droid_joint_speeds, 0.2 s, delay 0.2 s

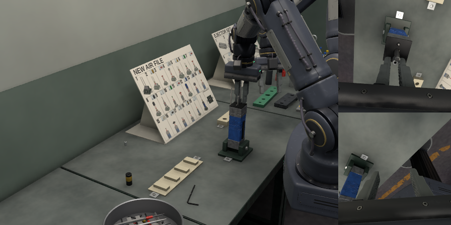R joints 27 10 1 120 -8 58 40, 289 -303 181, -17 30 -94, -86 -50 0, 55. L joints -42 50 12 89 -25 61 -27, 359 -139 199, 0 0 -100, 100 -7 0, 14. Torso joints 541. Base. Camera 77 1126 721, 36 -84 -41, -92 -39 -2

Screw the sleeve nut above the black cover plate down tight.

[0.00, 0.00, 0.00, 0.00, 0.00, 0.00, 0.00, 0.50, -0.17, 0.00, -0.27, -0.02, 0.23, -0.03, 1.04, 1.00, 0.000, 0.000, 0.000, 0.00]
